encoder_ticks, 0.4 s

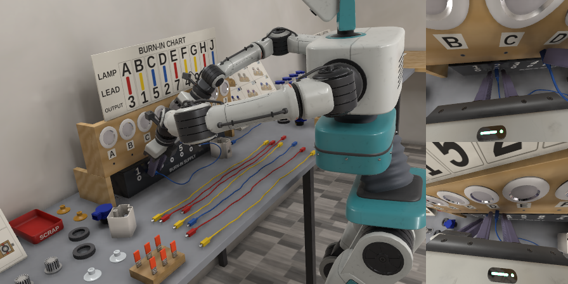R joints 98 14 -107 80 65 -49 -81, 658 24 936, 62 25 -75, -15 -89 -42, 26. L joints 82 31 -98 79 -115 46 -127, 675 120 844, 55 -23 -80, -16 -97 17, 26. Torso joints 333. Base. Camera -138 1121 1393, 47 -81 -35, -88 -46 -11
3167,2202,829,2962,2782,1485,1132,26,2986,2403,938,2941,735,2566,601,26,333,0,0,2048

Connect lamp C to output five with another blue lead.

3213,2289,848,3097,2814,1425,1266,26,3016,2438,942,3014,725,2613,645,26,333,0,0,2048
